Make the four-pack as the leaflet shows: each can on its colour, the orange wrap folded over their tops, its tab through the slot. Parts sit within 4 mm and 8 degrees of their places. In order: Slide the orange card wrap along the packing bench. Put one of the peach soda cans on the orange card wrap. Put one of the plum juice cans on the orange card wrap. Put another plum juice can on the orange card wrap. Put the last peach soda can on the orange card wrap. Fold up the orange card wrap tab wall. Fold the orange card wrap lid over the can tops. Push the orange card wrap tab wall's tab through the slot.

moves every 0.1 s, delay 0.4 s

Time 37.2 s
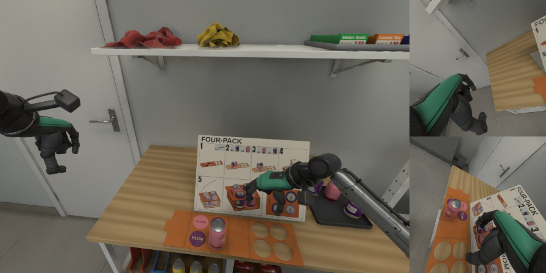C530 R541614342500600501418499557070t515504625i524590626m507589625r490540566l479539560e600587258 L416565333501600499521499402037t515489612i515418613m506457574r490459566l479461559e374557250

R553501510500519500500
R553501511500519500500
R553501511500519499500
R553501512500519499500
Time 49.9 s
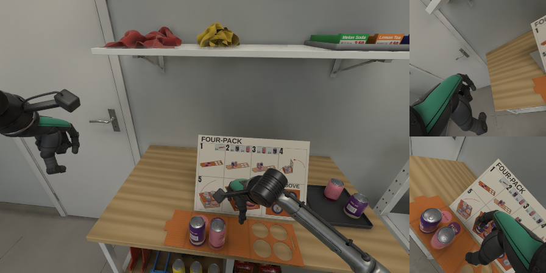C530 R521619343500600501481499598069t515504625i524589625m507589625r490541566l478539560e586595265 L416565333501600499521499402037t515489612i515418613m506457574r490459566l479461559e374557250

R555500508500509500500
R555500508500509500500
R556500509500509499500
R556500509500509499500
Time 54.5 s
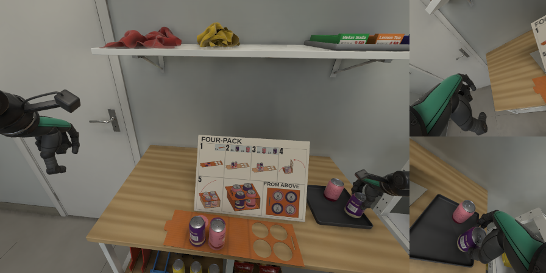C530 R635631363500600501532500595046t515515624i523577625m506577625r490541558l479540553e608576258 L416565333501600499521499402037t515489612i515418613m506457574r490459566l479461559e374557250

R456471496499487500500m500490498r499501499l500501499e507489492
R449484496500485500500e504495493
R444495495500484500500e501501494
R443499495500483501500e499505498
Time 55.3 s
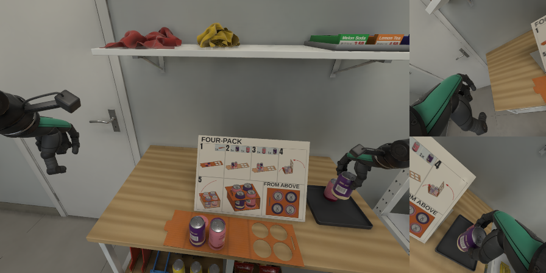C530 R609606360501600500506500600046t515515624i523577625m506577625r489543556l478542551e614567252 L416565333501600499521499402037t515489612i515418613m506457574r490459566l479461559e374557250

R444501495500483501500
R444501495500483500500
R443500495500484500500
R444500495500484501500
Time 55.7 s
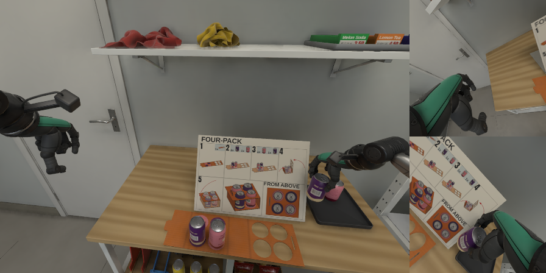C530 R586606358501600500483500599046t515515624i523577625m506577625r489543556l478542551e613569253 L416565333500600499521499402037t515489612i515418613m506457574r490459566l479461559e374557250

R444500495500484501500
R444501496499484501500
R443500496500484500500
R444501495500483500500
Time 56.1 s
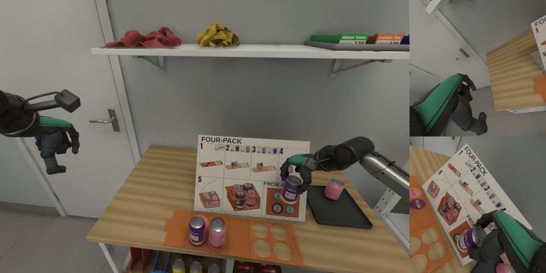C530 R562607356501600500460500592046t515515624i523577625m506577625r489543556l478542551e609574259 L416565333500600499521499402037t515489612i515418613m506457574r490459566l479461559e374557250

R444500495500483501500
R444500495500484501500
R445500495500485500500
R448501495500485500500
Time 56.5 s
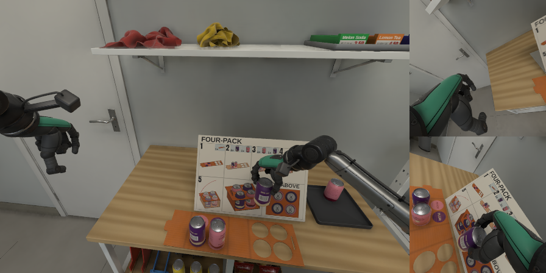C530 R542607355500600500442500582046t515515624i523577625m506577625r489543556l478542551e601580267 L416565333500600499521499402037t515489612i515418613m506457574r490459566l479461559e374557250

R458500497500488501500
R470499497500491501500
R485499498
R495499499
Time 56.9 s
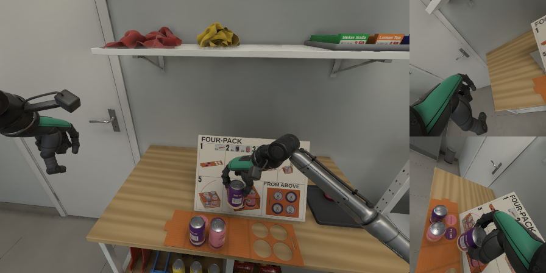C530 R516608352501600500423501564046t515515624i523577625m506577625r489543556l478542551e589584277 L416565333500600499521499402037t515489612i515418613m506457574r490459566l479461559e374557250

Rt500521496
hold
hold
hold
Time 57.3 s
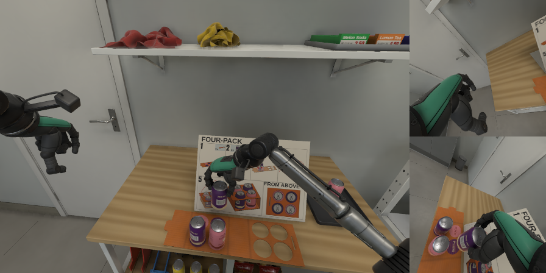C530 R505608351500600500417500555046t515515624i523577625m506577625r489543556l478542551e582585282 L416565333501600499521499402037t515489612i515418613m506457574r490459566l479461559e374557250

R500508499
R500518499
R501529499
R501534499
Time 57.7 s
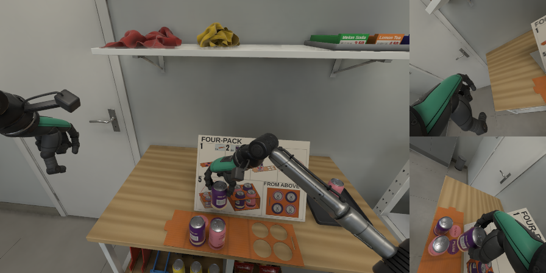C530 R505608351500600500417500555046t514516624i523577625m506577625r489543556l478542551e581585282 L416565333501600499521499402037t515489612i515418613m506457574r490459566l479461559e374557250

R500538499
R500536500
R500528500
R500519499
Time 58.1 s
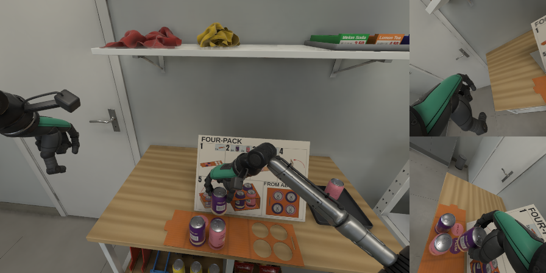C530 R505617351500600500417500555046t514516624i523577625m506577625r489543556l478542551e581587280 L416565333501600499521499402037t515489612i515418613m506457574r490459566l479461559e374557250

R500508500t502521496m500489497
R500502499
R500499500
hold
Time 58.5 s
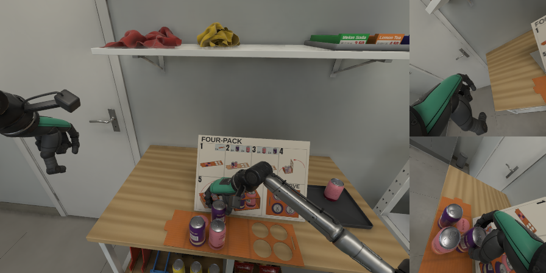C530 R505631351500600500417500555046t514516624i523577625m506577625r489543556l478542551e581591276 L416565333501600499521499402037t515489612i515418613m506457574r490459566l479461559e374557250

hold
hold
hold
R500501500
R500504501t502516498i499492499m500492498
